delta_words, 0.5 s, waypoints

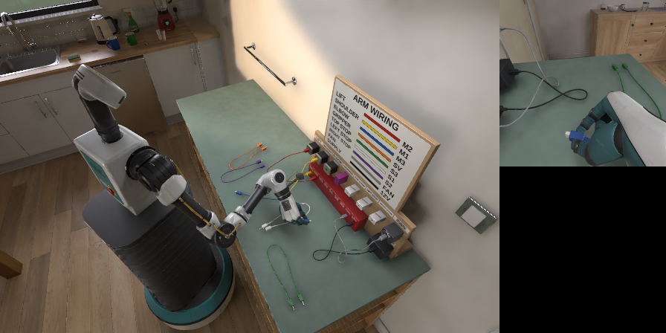R 172 986 617, 58 81 -2, -6 2 -100, 1, tips 15 34 125, 16 57 126, 7 44 64, -10 41 57, -21 41 52. Base. Camera 1039, -5 72 69, 100 6 0

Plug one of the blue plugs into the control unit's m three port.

R right 14 up 57 away 42 tipaway 17 ccw 12 tipleft 8 close 1t503524490i505476489m500501499r500502499l500501500 B500500500
